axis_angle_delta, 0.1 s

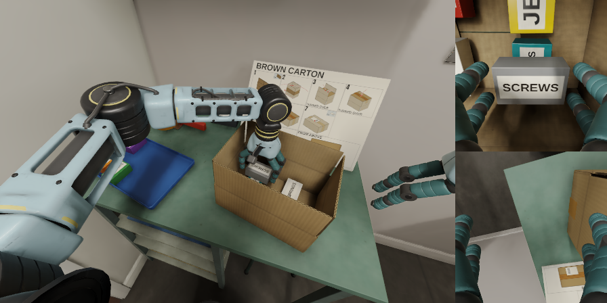R 353 -231 239, 0 0 -100, 23 97 0, 112, tips 18 -66 131, 19 66 131, -19 66 131, -19 -66 131. L 503 44 71, 0 0 -100, 23 97 0, 83, tips 19 49 131, 19 -50 131, -19 -50 131, -19 49 132. Base. Head 18 46. Camera 131 24 511, 66 22 -72, 31 -95 0

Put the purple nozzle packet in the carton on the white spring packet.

right position: 0.0 0.0 0.0; rotation: -1.00 0.08 -0.02 0.1; thumb: 0.0 0.0 0.0; index: 0.0 0.0 0.0; middle: 0.0 0.0 0.0; ring: 0.0 0.0 0.0
left position: 0.0 0.0 0.5; gripper: 8.4; thumb: 0.0 0.0 0.0; index: 0.0 0.0 0.0; middle: 0.0 -0.1 0.0; ring: 0.0 0.2 0.0
base: 0.0 0.0 0.0
